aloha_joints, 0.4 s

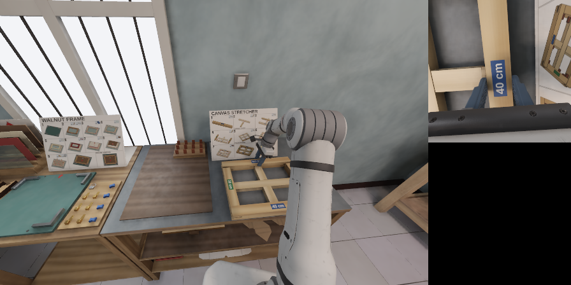R joints 2 36 89 12 59 -115, 640 25 41, -6 18 -98, 96 29 0, 40. Torso joints 412. Base. Camera 10 166 618, 79 15 -60, 18 -98 0
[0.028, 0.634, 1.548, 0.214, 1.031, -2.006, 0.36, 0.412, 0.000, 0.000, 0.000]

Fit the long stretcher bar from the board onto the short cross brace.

[0.034, 0.611, 1.587, 0.212, 1.025, -2.011, 0.00, 0.412, 0.000, 0.000, 0.000]
